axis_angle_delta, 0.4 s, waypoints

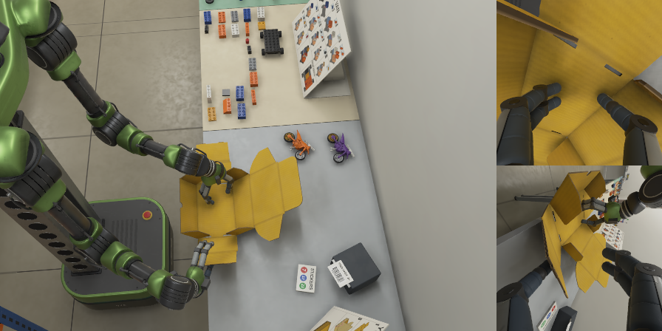R 492 -326 929, 37 83 -42, -2 46 89, 71, tips 0 -46 146, 12 42 147, -12 41 147. L 528 -66 822, 7 -22 -97, 90 43 -3, 53, tips 0 36 146, 12 -35 147, -12 -34 147. Base. Camera 611 -849 2419, 2 49 -87, 100 -8 -3

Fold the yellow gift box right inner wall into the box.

right position: 1.6 8.4 5.5; rotation: 1.00 -0.07 0.02 17.1; gripper: 7.7; thumb: 0.0 -0.2 0.0; index: 0.0 0.3 0.0; middle: 0.0 0.4 0.0
left position: -0.1 0.0 -0.5; rotation: 0.56 -0.83 -0.04 0.4; gripper: 5.2; thumb: 0.0 0.0 -0.1; index: 0.0 0.2 0.1; middle: 0.0 0.0 0.0
base: 0.0 0.0 0.0
